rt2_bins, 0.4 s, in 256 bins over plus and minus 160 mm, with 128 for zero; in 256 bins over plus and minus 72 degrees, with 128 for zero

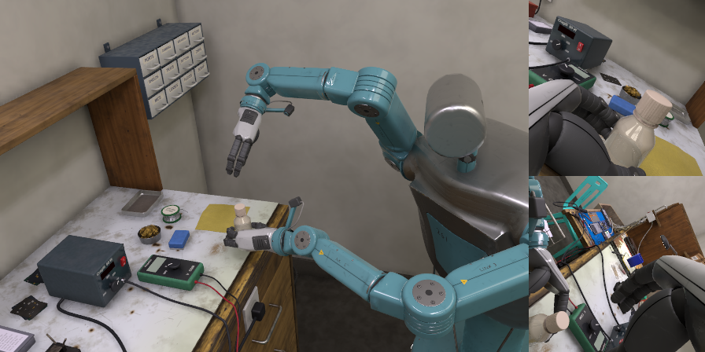R 620 -298 216, 37 -2 -93, 58 79 21, 60, tips 14 9 124, 21 85 125, 4 84 125. L 643 -267 56, -9 -94 -34, -100 10 1, 41, tips 16 -16 125, 21 -72 126, 4 -72 125. Camera 962 690 772, -33 -81 -49, -90 42 -9

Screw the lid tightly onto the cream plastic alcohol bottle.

0 128 128 128 128 128 128 95 128 128 128 128 128 128 128 128 128 129 142 133 128 128 128 38 127 143 128 128 111 128 128 110 128
